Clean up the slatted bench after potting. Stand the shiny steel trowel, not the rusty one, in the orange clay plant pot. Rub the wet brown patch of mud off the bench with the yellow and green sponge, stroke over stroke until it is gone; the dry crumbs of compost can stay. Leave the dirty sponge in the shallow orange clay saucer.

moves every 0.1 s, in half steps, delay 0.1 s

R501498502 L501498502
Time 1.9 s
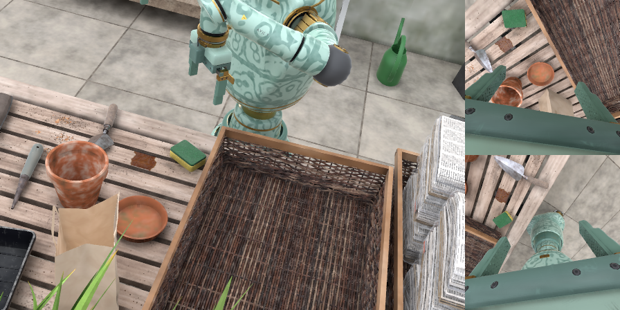C542 R460690618499600500448500585110e460649689 L513702535501600500552500415110e581670531

L498502504500504500500
L493510510499508498496
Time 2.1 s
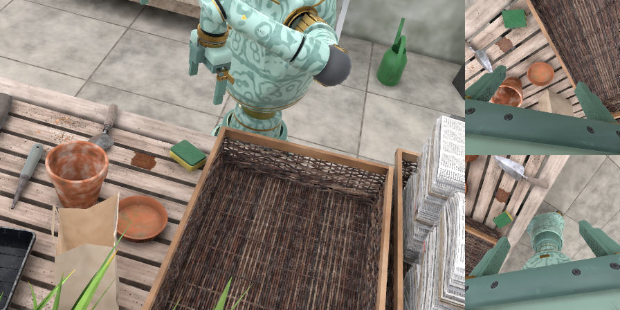C542 R460690618500600500448500585110e460649689 L513702536501600500552500415110e582670531

R500500500 L480522520499518498500
L470532530498528497497
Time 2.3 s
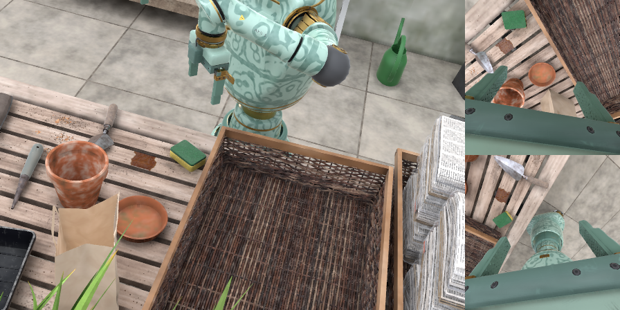C542 R460690618500600500448500585110e460649689 L512703537501600499549499413106e581670531

L463542541496534495500
L460544543496538495497
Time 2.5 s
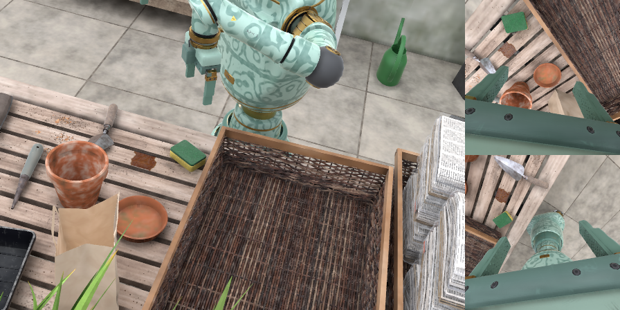C542 R460690618500600500448500585110e460649689 L509707540502600498538498408103e577672531

L458546544498540494500
L460546543498540494497
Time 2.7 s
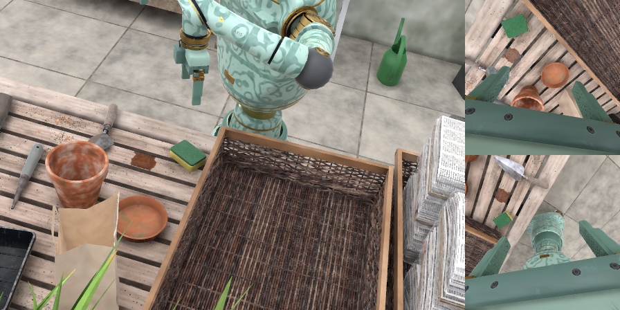C542 R460690618500600500448500585110e460649689 L504712545504600497525496403100e572674531

L458548544498538497500
L458546544498538497497
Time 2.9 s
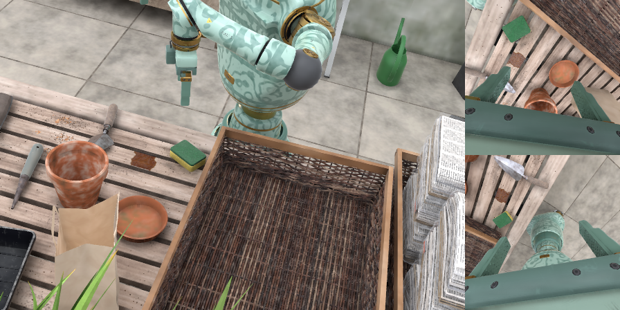C542 R460690618500600500448500585110e460649689 L500717549506600495510495401097e566676531

L458546544496540495500
L459546541496540495496
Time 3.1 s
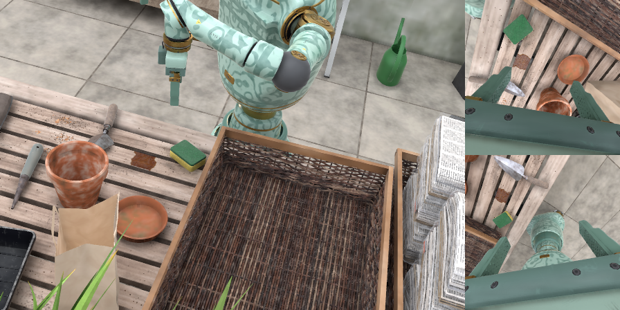C542 R460690618500600500448500585110e460649689 L495722554507600493496494400094e560679532

L459546541499538496500e442540516
L459546541499538496497e440544520
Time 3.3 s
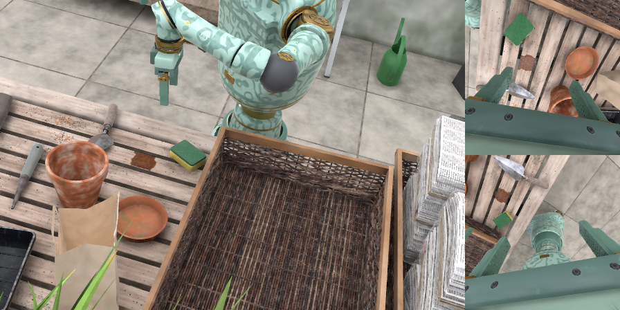C542 R460690618500600500448500585110e460649689 L491727558508599491481493402090e554681534

L458546544496540495500
L458546544496540495497
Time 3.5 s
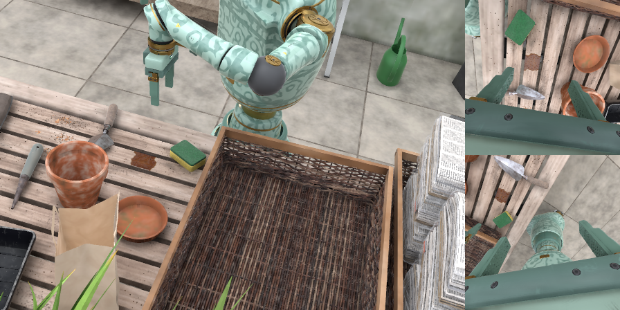C542 R460690618499600500448500585110e460649689 L487732563508599490468493406087e548686536

L458546544498538497500
L459548541498538497497
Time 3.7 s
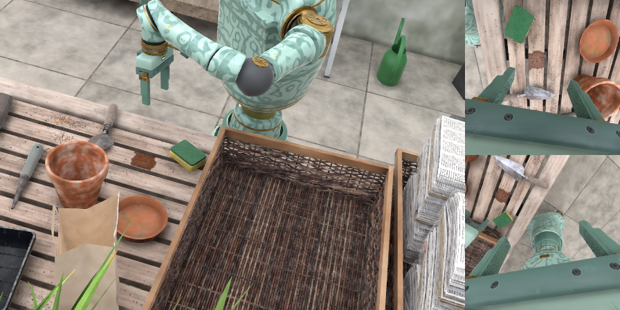C542 R460690618500600500448500585110e460649689 L482737568509599487454493411084e542690539

L459546541498540497500
L457546543496540495497
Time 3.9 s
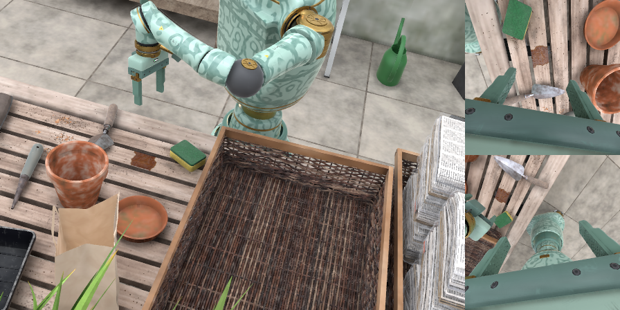C542 R460690618500600500448500585110e460649689 L478742572508599485442493419081e536694542

L457546543496540495500
L457546543496538495500e458552547
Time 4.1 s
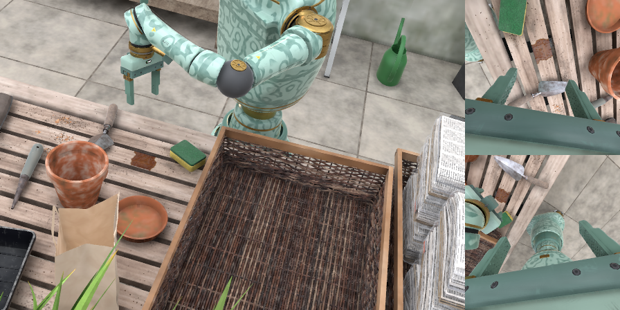C542 R460690618500600500448500585110e460649689 L473747576508598483431493428078e531699546

L457548545498538497500
L457550545498540497500
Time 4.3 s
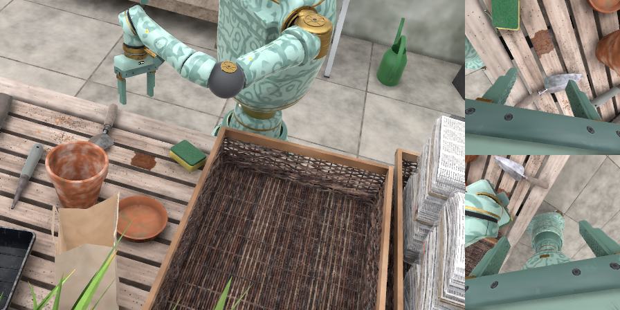C542 R460690618500600500448500585110e460649689 L468752581508598481421494439078e526704551

L454552545498540497500
L451558547496540495497
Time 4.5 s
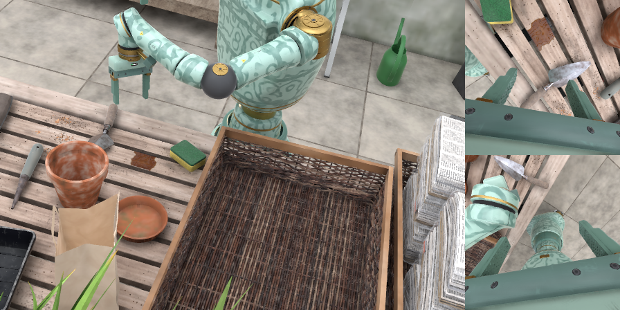C542 R460690618500600500448500585110e460649689 L464757586506598479413495451078e522709557

L450560550496540495497
L450560550498540497500
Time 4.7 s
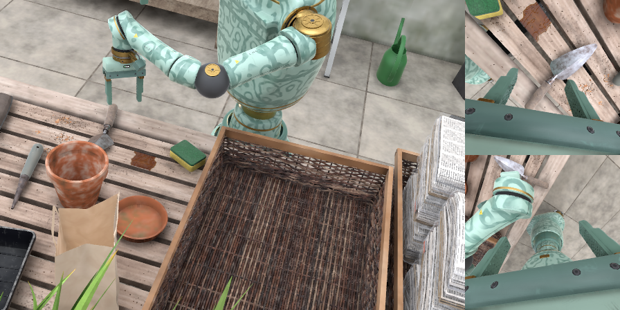C542 R460690618500600500448500585110e460649689 L458764591505597478407497464075e518715565

L452558549498538497500
L452556546498536497500
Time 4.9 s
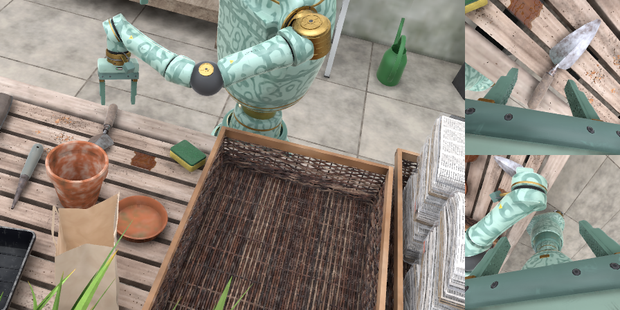C542 R460690618500600500448500585110e460649689 L453770596504597476402499478075e515720573

L462546539496530498500
L472532526497522500500
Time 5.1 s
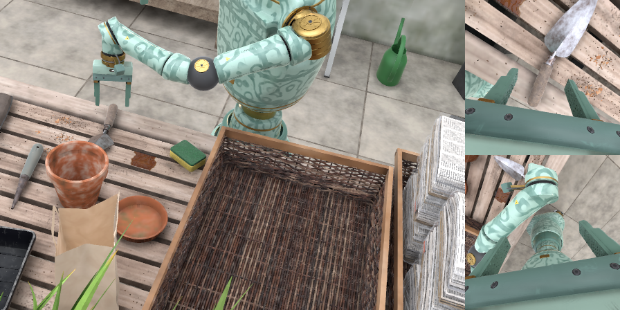C542 R460690618500600500448500585110e460649689 L448776601503597475400500490075e513723582

L485516514498512501500
hold
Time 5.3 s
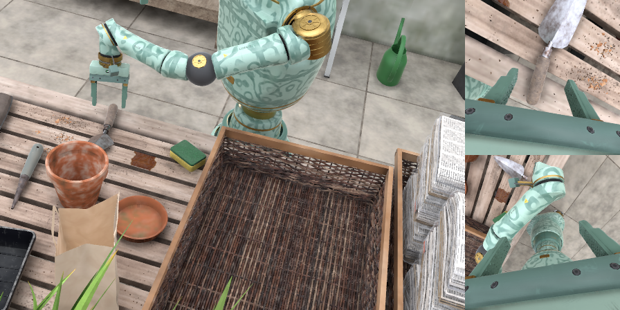C542 R460690618500600500448500585110e460649689 L446779604502597474400501497075e512723588

hold
hold
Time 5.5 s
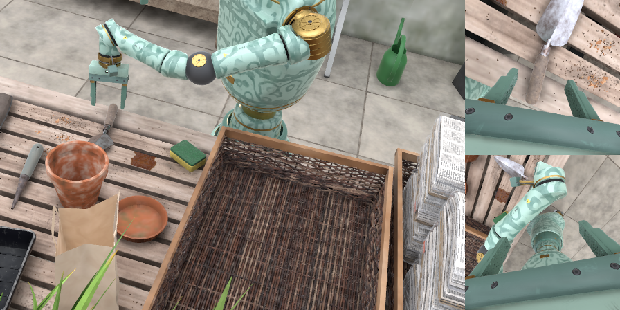C542 R460690618500600500448500585110e460649689 L446779604501597474400501498075e511723589

hold
hold
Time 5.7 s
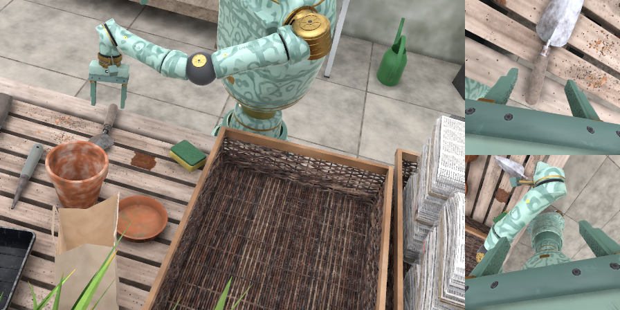C542 R460690618500600500448500585110e460649689 L446779604501597474400500498075e511723589

L500498500
hold
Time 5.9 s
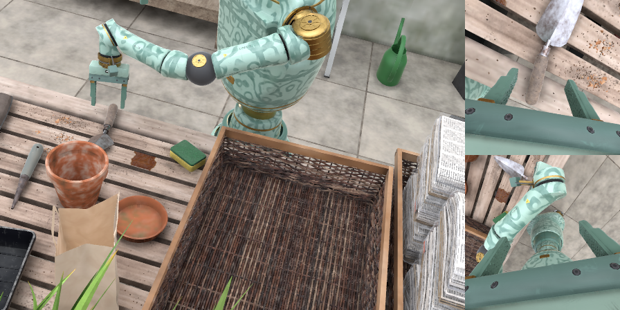C542 R460690618500600500448500585110e460649689 L446779604501597474400500498075e511724589

hold
L501502502500500500497
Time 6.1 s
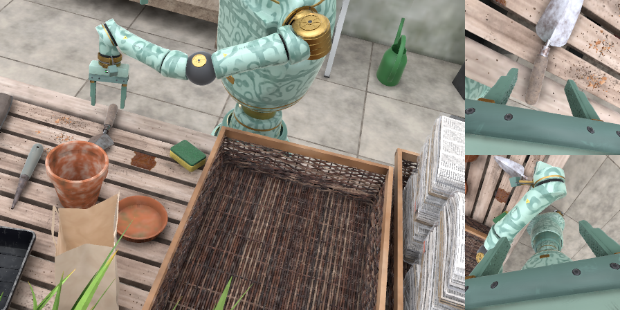C542 R460690618500600500448500585110e460649689 L446779604501597474400500498075e511723589

L504516502500502500500
L507536502500504500490
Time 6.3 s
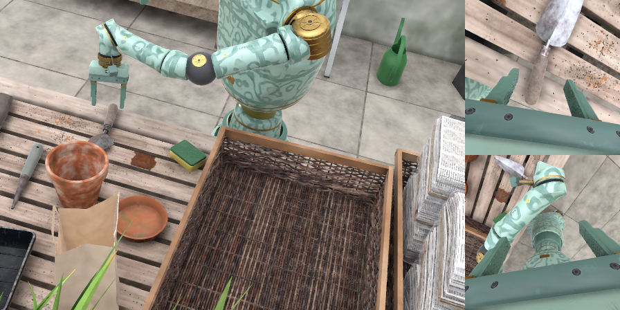C542 R460690618500600500448500585110e460649689 L446779604501597474400500498072e511723589

L508560504500504500500
L509570506500504500494
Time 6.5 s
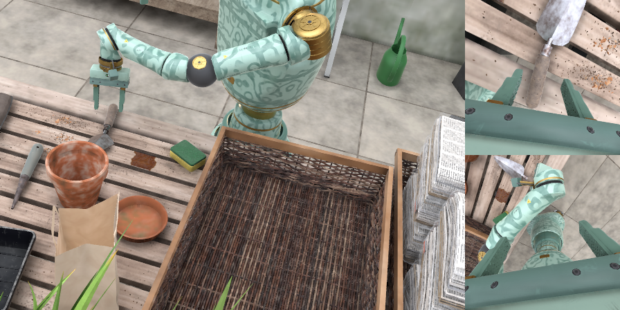C542 R460690618500600500448500585110e460649689 L446784604500597474400500500062e512725589

L506556505
L504534502501502502500
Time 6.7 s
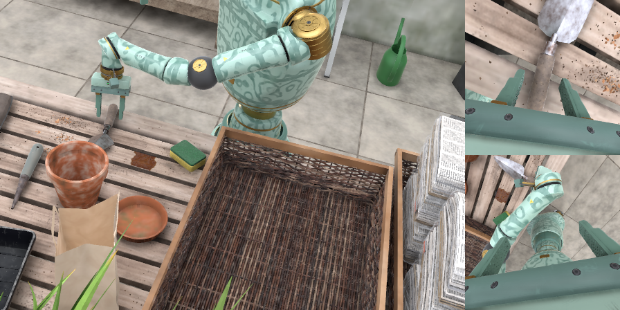C542 R460690618500600500448500585110e460649689 L447792605500597474400501501056e513728591

L501516502
hold
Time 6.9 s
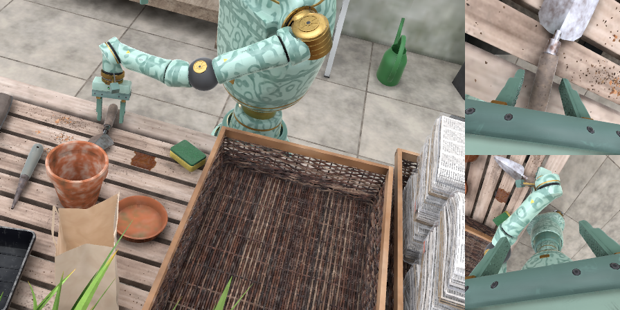C542 R460690618500600500448500585110e460649689 L447795605500597474400500502056e514730592

hold
L500498500500500500460
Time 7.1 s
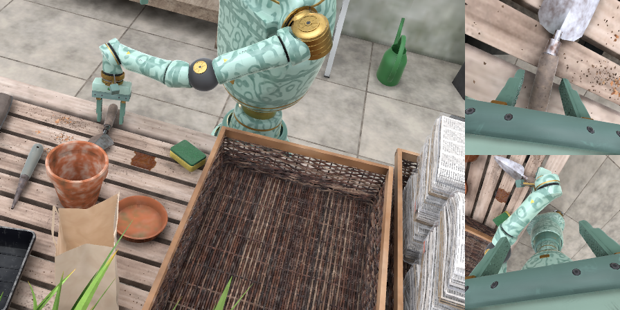C542 R460690618500600500448500585110e460649689 L447795605499597474400500502056e514730592

L502498499500500500460
L502498499500500500460
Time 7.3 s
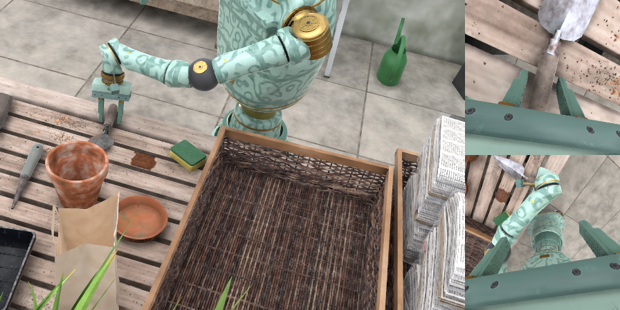C542 R460690618500600500448500585110e460649689 L447795605499597474400500502030e514730592

L500498500500500500490
L500498500500500500490
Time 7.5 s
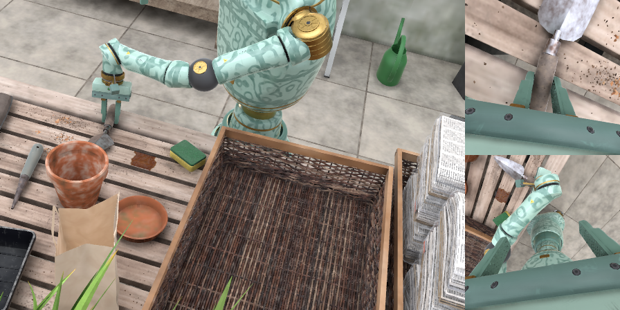C542 R460690618500600500448500585110e460649689 L447795605500597474400500502027e514730591

L501498502500500500490
hold
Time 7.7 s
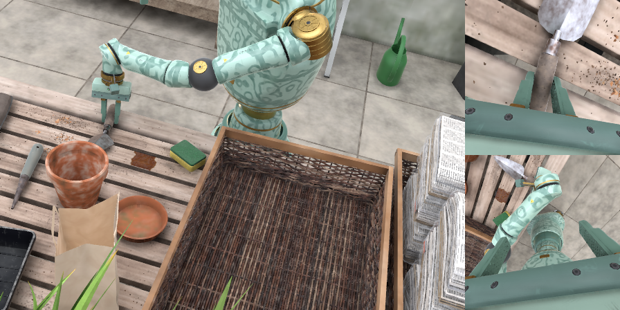C542 R460690618500600500448500585110e460649689 L447795605500597474400500502027e514730592

hold
hold
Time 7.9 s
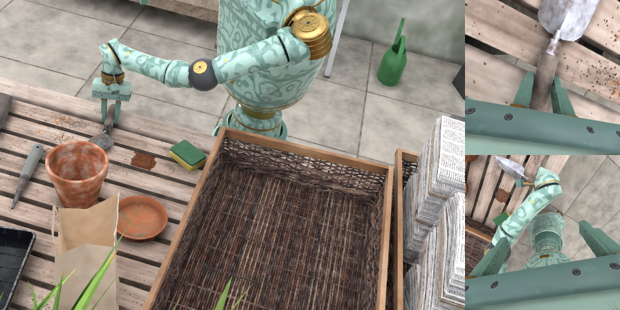C542 R460690618500600500448500585110e460649689 L447795605500597474400500502027e514730592

hold
hold
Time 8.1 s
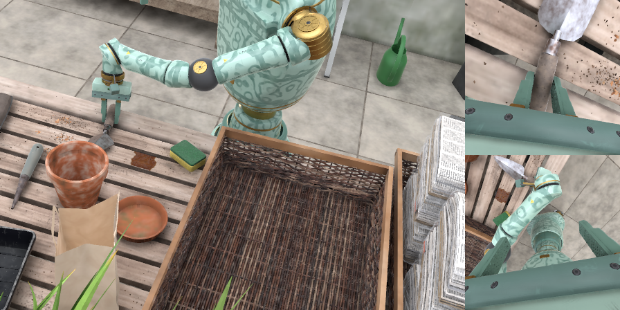C542 R460690618500600500448500585110e460649689 L447795605500597474400500502027e514730592

hold
L500484503
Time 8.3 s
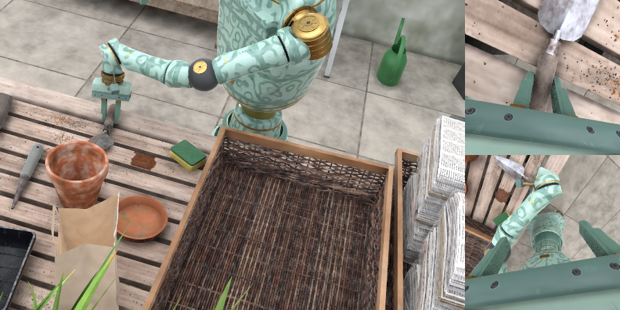C542 R460690618500600500448500585110e460649689 L447795605500597474400500502027e514730592

L498468507504498502500
L494444512509498506500
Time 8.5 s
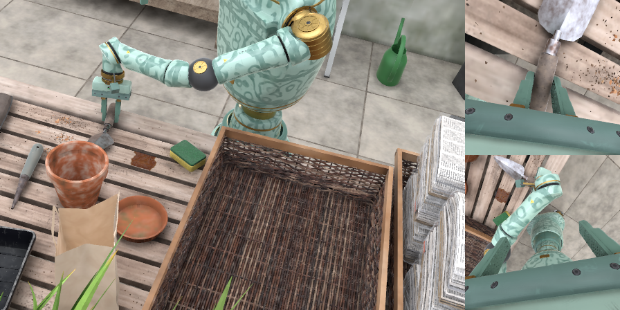C542 R460690618500600500448500585110e460649689 L447793605499597475400500502027e514730591

L490426517513496508500
L486418521520494513500
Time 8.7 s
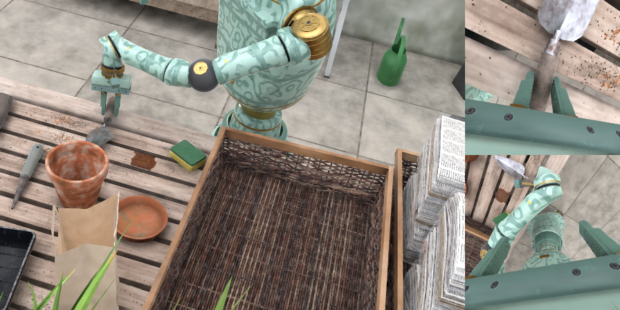C542 R460690618500600500448500585110e460649689 L446787607497598479400497501027e514729589

L482422519526490515500
L482428516530488517500
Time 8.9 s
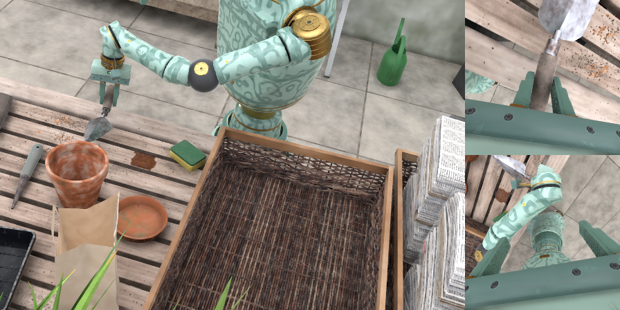C542 R460690618500600500448500585110e460649689 L445778609493599487400493498027e513727586

L481428512530488517500
L481422504529488518500
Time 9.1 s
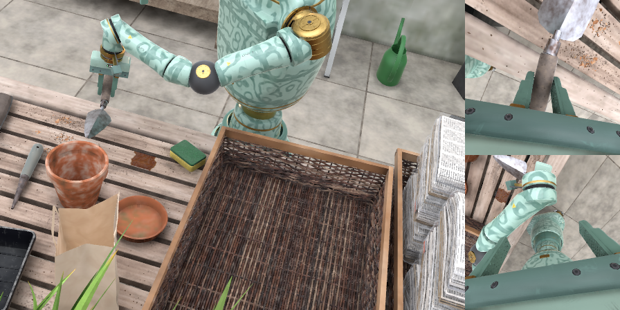C542 R460690618500600500448500585110e460649689 L443771610487599497401487492027e514726582

L479416496529486518500
L482414489529484515500
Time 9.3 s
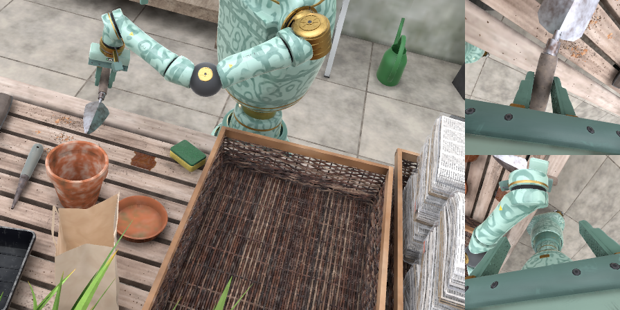C542 R460690618500600500448500585110e460649689 L440763610481598507403482486027e515724578

L482410483529482515500
L482410479528482517500
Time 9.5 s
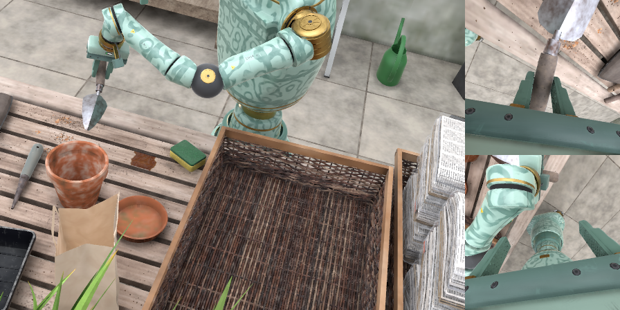C542 R460690618500600500448500585110e460649689 L438754609475595517405479477027e516722574

L482412473529482518500
L485420464528480517500
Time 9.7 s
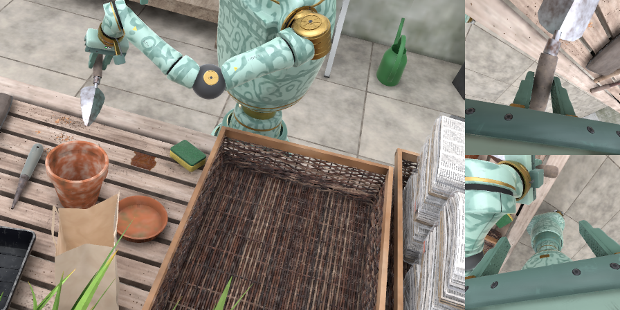C542 R460690618500600500448500585110e460649689 L436744606468591524408476469027e517720570

L488428454526478515500
L486432445527478512500
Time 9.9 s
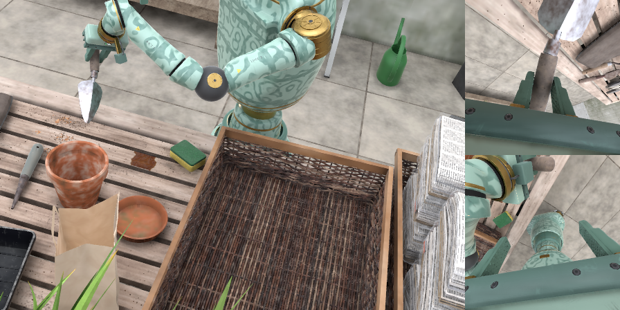C542 R460690618500600500448500585110e460649689 L435736602460586531412474459027e519719567

L488436441527478512500
L487438437525476513500
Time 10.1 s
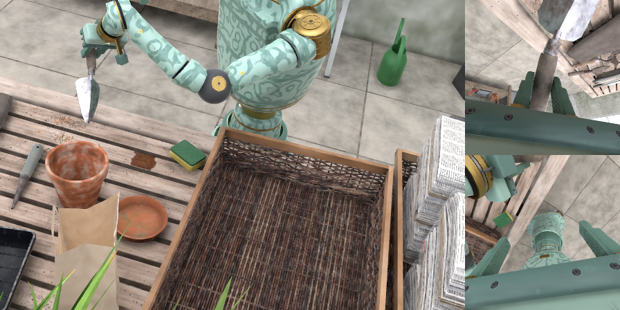C542 R460690618500600500448500585110e460649689 L433730596454581536417475450027e520718563

L489442433525474513500
L491450429524474512500
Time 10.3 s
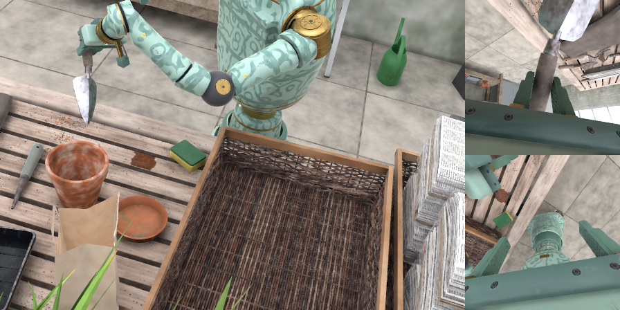C542 R460690618500600500448500585110e460649689 L431723589447575539423477441027e522717560

L492458423524474509500
L492466416524472509500
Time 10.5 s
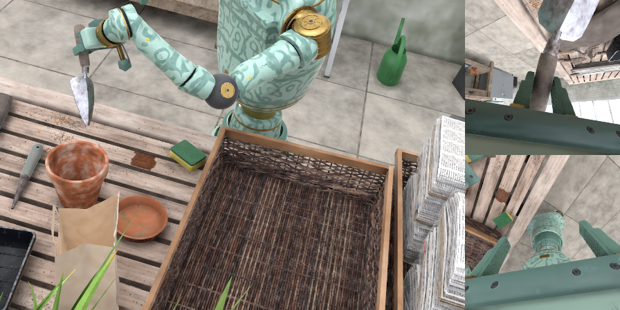C542 R460690618500600500448500585110e460649689 L430718582441570540430480432027e525717557

L494470412523470507500
L495474411523470507500
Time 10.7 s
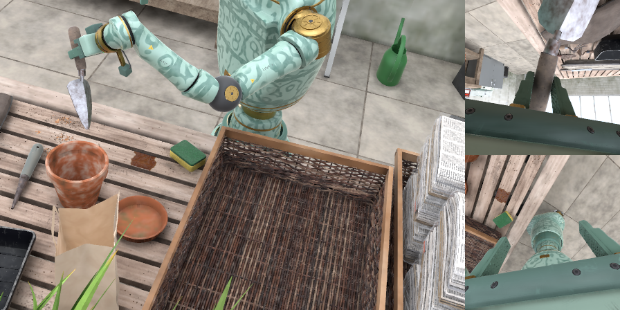C542 R460690618500600500448500585110e460649689 L429715572435564540438485423027e527717554

L495474411523472507500
L495482411522472506500
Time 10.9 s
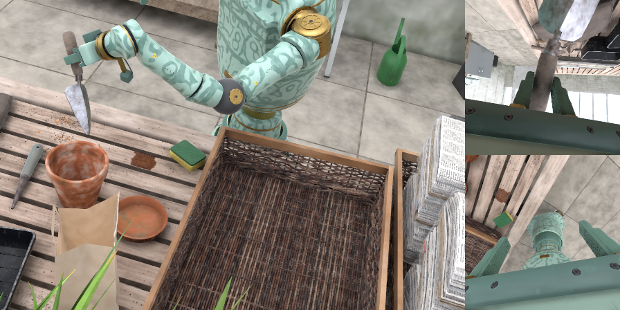C542 R460690618500600500448500585110e460649689 L429713563429559538447490416027e529717552

L497488407522470503500
L498494408521468502500
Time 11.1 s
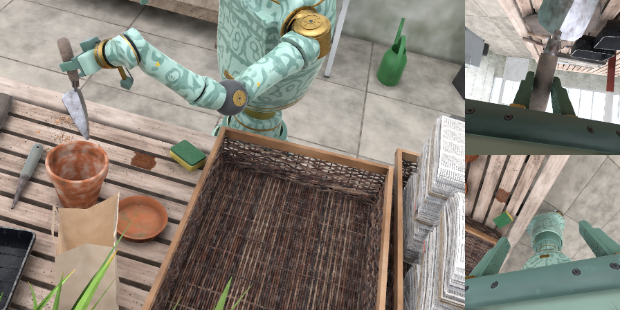C542 R460690618500600500448500585110e460649689 L428711553424555535456497410027e530716550

L498500408520468500500
L499502413518470501500
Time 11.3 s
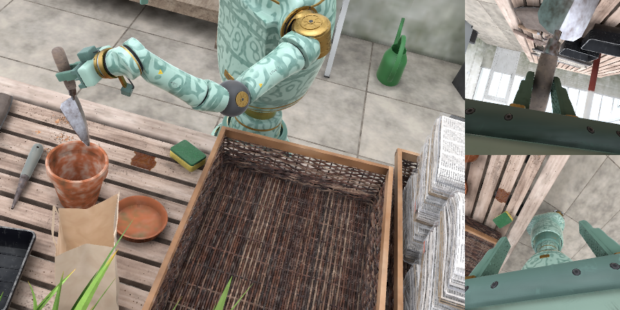C542 R460690618500600500448500585110e460649689 L428711543420552531467504406027e532715549

L500504420518472501500
L501502439514478499500
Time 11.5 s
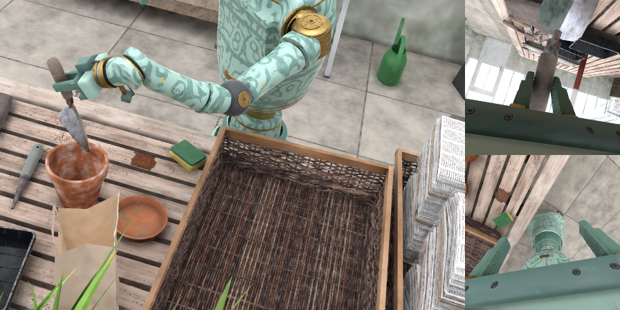C542 R460690618500600500448500585110e460649689 L427712534417550526476511403027e532714548

L501500462507486500500
L501498484503492500500
